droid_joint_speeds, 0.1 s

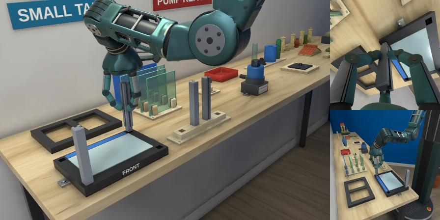R joints -11 19 86 -40 -92 -107, 513 11 953, 4 -1 -100, -39 92 -2, 16, tips 0 -17 152, 13 7 151, -15 9 152. Torso joints 828. Base. Camera -63 489 1238, 62 -68 -38, -75 -66 -6

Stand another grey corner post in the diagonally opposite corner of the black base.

[0.00, -0.01, -0.05, 0.00, 0.05, 0.04, 1.00, 0.000, 0.000, 0.000, 0.000, 0.000, 0.000, 0.000, 0.000, 0.000, 0.000, 0.000, 0.000, 0.00]
